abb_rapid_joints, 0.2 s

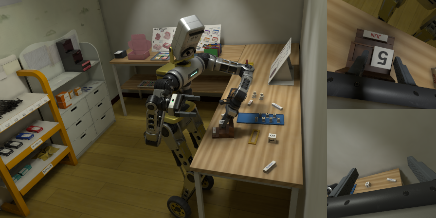R joints 5 37 60 132 -90 82 -2, 363 -385 397, 92 38 -10, 36 -91 -18, 110. L joints 71 25 -92 102 -79 77 -78, 296 4 67, -44 -23 -87, -47 89 0, 56. Torso joints 421. Base. Camera 995 -1326 1009, -58 66 -47, 79 60 -14
T_ROB_R: MoveAbsJ [4.7,36.9,59.8,131.9,-89.9,82.0,-2.2], vmax, fine, tool0;
T_ROB_R: g_MoveTo 110.0;
T_ROB_L: MoveAbsJ [71.1,24.7,-92.0,102.2,-79.4,76.8,-78.5], vmax, fine, tool0;
T_ROB_L: g_MoveTo 56.1;
Set_torso [421.5];
Set_base [0.0,0.0,0.0];

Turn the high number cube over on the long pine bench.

T_ROB_L: MoveAbsJ [73.8,25.4,-89.8,103.4,-76.6,79.4,-77.4], vmax, fine, tool0;
Set_base [-0.1,0.0,0.0];
